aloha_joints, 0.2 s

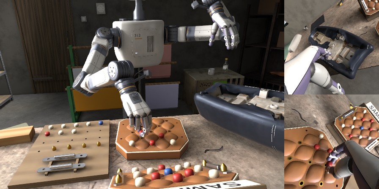R joints 50 29 -29 80 38 -78 11, 695 -257 69, 0 0 -100, 99 17 0, 11, tips 15 32 125, 24 58 126, 7 59 125, -10 41 59, -22 41 54. L joints 92 45 -59 111 69 -102 56, 541 188 311, 0 0 -100, -100 0 0, 96, tips 15 12 123, 21 -106 124, 4 -106 125, -13 -107 122, -28 -104 102. Torso joints 694. Base. Camera 1253 -477 436, -86 35 -36, 38 92 -2
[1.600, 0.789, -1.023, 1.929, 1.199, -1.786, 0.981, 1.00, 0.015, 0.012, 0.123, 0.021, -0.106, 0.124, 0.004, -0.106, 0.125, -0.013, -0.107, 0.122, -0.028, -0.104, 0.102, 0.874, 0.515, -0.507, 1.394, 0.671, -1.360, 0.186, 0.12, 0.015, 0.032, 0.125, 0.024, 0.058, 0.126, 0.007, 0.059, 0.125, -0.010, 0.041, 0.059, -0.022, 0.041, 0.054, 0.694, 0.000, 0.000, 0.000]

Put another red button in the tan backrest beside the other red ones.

[1.600, 0.789, -1.023, 1.929, 1.199, -1.786, 0.981, 1.00, 0.015, 0.012, 0.123, 0.021, -0.106, 0.124, 0.004, -0.106, 0.125, -0.013, -0.107, 0.122, -0.028, -0.104, 0.102, 0.862, 0.514, -0.509, 1.390, 0.667, -1.343, 0.184, 0.00, 0.015, 0.039, 0.123, 0.023, 0.055, 0.124, 0.007, 0.056, 0.124, -0.010, 0.041, 0.060, -0.021, 0.040, 0.054, 0.694, 0.000, 0.000, 0.000]
